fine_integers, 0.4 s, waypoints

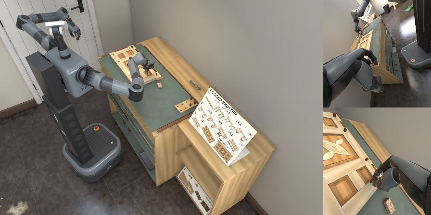R 556 -216 933, 0 0 -100, 99 14 0, 0, tips 16 37 123, 24 56 125, 6 45 63, -14 43 56. L 368 452 1004, 0 0 -100, -17 99 0, 20, tips 17 -21 107, 26 -72 109, 6 -44 75, -13 -40 67. Base. Camera -488 -1356 2294, 47 45 -76, 69 -73 0
55579,-21641,93283,20619,23685,-76,0,1621,3689,12326,2432,5634,12483,560,4488,6340,-1359,4313,5621,36789,45210,100422,-2684,31282,-44,2024,1701,-2115,10726,2625,-7182,10887,560,-4396,7455,-1310,-4023,6663,0,0,0

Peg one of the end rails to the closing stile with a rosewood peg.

55669,-11598,93177,18219,25567,-21,0,2064,4991,11919,2336,4412,11993,560,4497,6342,-1340,4323,5623,36809,45237,100410,-2687,31287,-57,2008,1697,-2136,10718,2584,-7102,10881,560,-4334,7443,-1312,-4070,6656,2,-1,4
